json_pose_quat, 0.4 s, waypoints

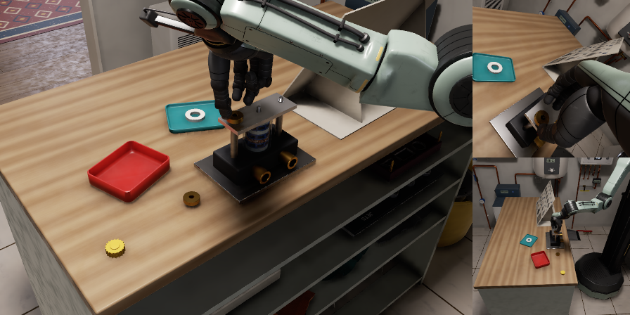R 632 84 170, 0 0 -100, 11 -99 0, 37, tips 20 28 148, 31 84 150, 8 84 150, -13 48 80. Camera 208 685 628, 45 -64 -62, -81 -58 2
{"arm": {"position": [0.632, 0.084, 0.170], "rotation": [0.001, 0.998, 0.056, 0.000], "gripper": 0.037, "thumb": [0.020, 0.028, 0.148], "index": [0.031, 0.084, 0.150], "middle": [0.008, 0.084, 0.150], "ring": [-0.013, 0.048, 0.080]}}

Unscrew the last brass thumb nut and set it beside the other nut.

{"arm": {"position": [0.631, 0.082, 0.146], "rotation": [-0.003, 0.998, 0.056, -0.001], "thumb": [0.019, 0.028, 0.148], "index": [0.030, 0.084, 0.150]}}
